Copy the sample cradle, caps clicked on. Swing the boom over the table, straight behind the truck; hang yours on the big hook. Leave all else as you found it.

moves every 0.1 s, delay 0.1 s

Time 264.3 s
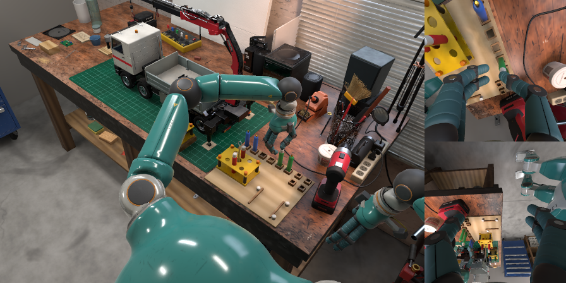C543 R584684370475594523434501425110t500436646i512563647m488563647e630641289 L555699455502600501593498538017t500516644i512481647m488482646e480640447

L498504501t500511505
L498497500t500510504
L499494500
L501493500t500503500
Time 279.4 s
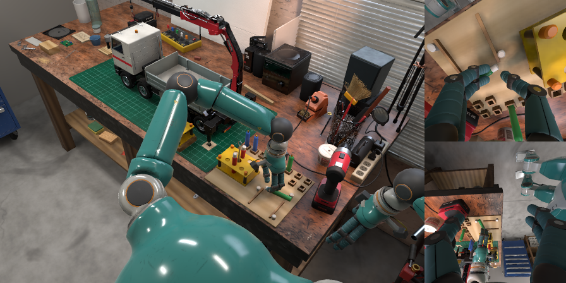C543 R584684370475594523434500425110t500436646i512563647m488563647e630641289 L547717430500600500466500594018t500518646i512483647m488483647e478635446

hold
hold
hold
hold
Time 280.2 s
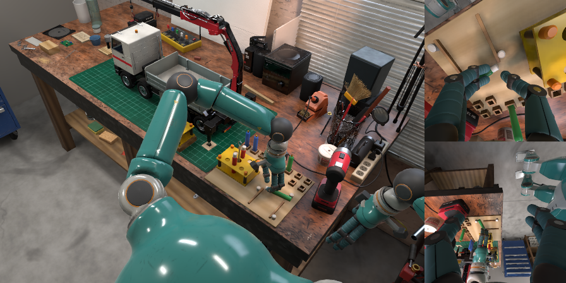C543 R584684370475594523434500425110t500436646i512563647m488563647e630641289 L547715430500600500466500594019t500519646i512483647m488482647e477633446

L505490495499518486500
L508494494497522483500
L510498493495522483500
L511502493494522483500
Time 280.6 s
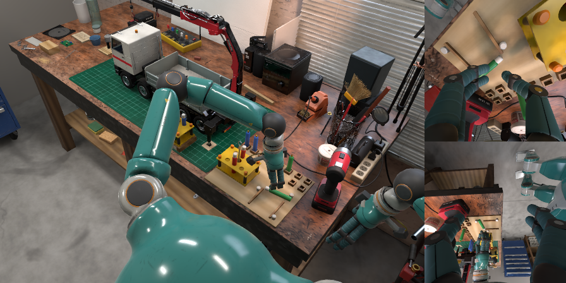C543 R584684370475594523434501425110t500436646i512563647m488563647e630641289 L550711429516599497488505599021t500520646i512482647m488481647e470635448

L511504494494521484500
L507507496495515489500
L504509498497508494500
L502508499
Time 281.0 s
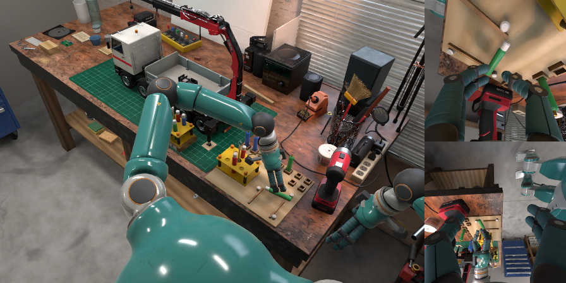C543 R584684370475594523434500425110t500436646i512563647m488563647e630641289 L554714426535592481519513597021t500520646i512482647m488481647e463644451

L500505500
L500502500500500500500
hold
hold
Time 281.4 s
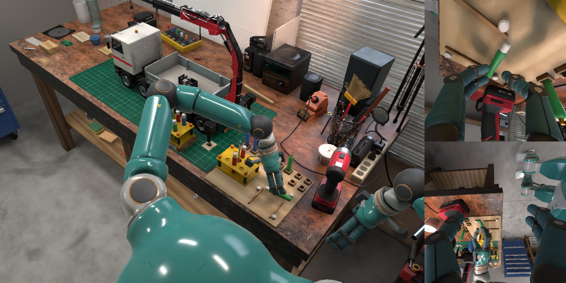C543 R584684370475594523434500425110t500436646i512563647m488563647e630641289 L555715426535591480521513597021t500520646i512482647m488481647e463645452

L500504498
L499508497
L499508498e502501500
L500505500e501500500
Le501500500
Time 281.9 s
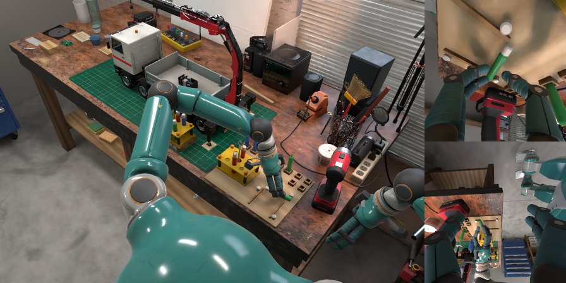C543 R584684370475594523434500425110t500436646i512563647m488563647e630641289 L554718425535591480521513597021t500520646i512482647m488481647e463645452

hold
L500500500
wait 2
L500502500
L500505500
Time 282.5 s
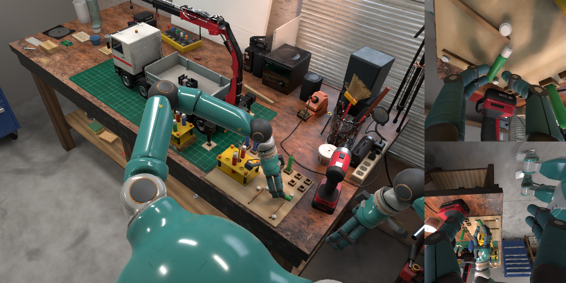C543 R584684370475594523434500425110t500436646i512563647m488563647e630641289 L554718425535591480521513597021t500520646i512482647m488481647e463645452

L500506500
L500506500
L500506500
L500500500
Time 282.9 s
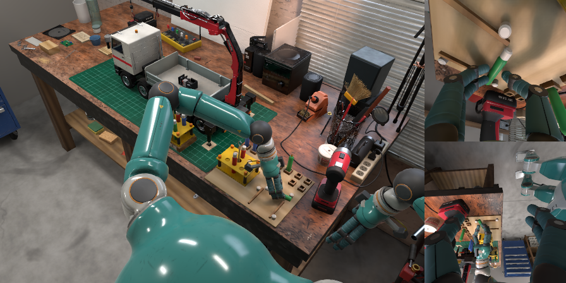C543 R584684370475594523434501425110t500436646i512563647m488563647e630641289 L555720425536591481521512597021t500519645i512482647m488481647e464646452

Lm500501500
hold
hold
hold
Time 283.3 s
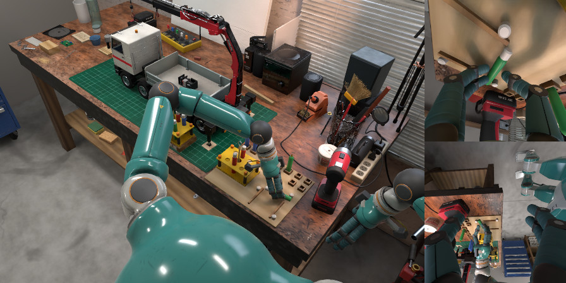C543 R584684370475594523434500425110t500436646i512563647m488563647e630641289 L555720425535591481521513597021t500520645i512482647m488481647e464646452

hold
L500495500
L499490500
L500489500
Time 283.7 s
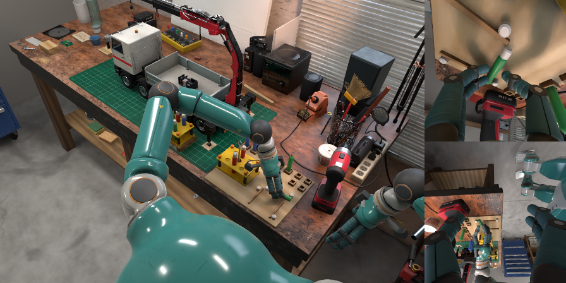C543 R584684370475594523434500425110t500436646i512563647m488563647e630641289 L554718425535591480521513597021t500520646i512482647m488482647e463645452

L500491500
L500494500
L500496500
hold
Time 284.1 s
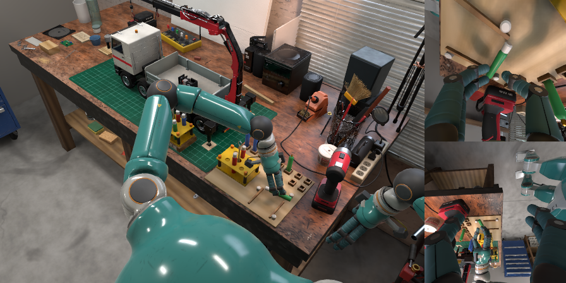C543 R584684370475594523434500425110t500436646i512563647m488563647e630641289 L554715425535591480521513597021t500520646i512482647m488482647e463644452

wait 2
L500501500
L501503500499501500500
L501505500
L500505500
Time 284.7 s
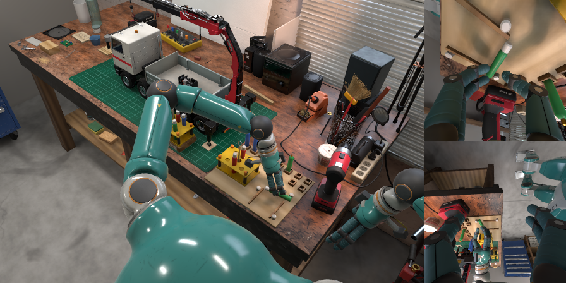C543 R584684370475594523434500425110t500436646i512563647m488563647e630641289 L555716425535591479522513597021t500520646i512482647m488482647e463645452

L500505500
L500505500
L500505500
L500505500
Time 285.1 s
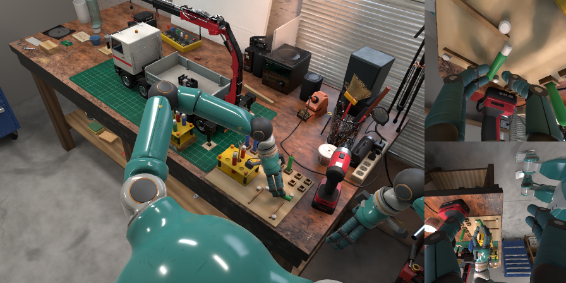C543 R584684370475594523434500425110t500436646i512563647m488563647e630641289 L555718425535591479522513597021t500520646i512482647m488482647e463646452

L500505500
L500505500
L500505500
L500505500
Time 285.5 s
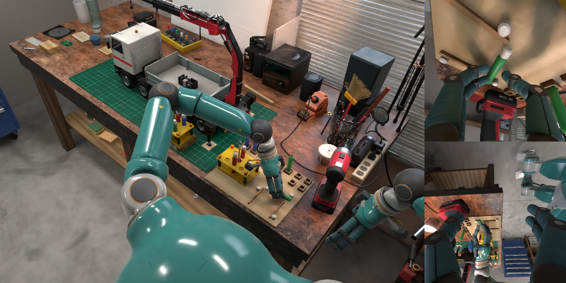C543 R584684370475594523434500425110t500436646i512563647m488563647e630641289 L555720425535591479522513597021t500520646i512482647m488482647e464647452

L500500500
hold
hold
hold
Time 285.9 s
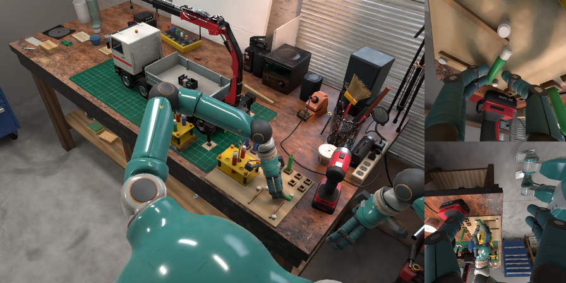C543 R584684370475594523434500425110t500436646i512563647m488563647e630641289 L555720425535591479522513597021t500520646i512482647m488482647e464647452

hold
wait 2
L499501500t500496500i500505500m500505500
Lt500495500i500506500
Lt500495500i500506500m500501500
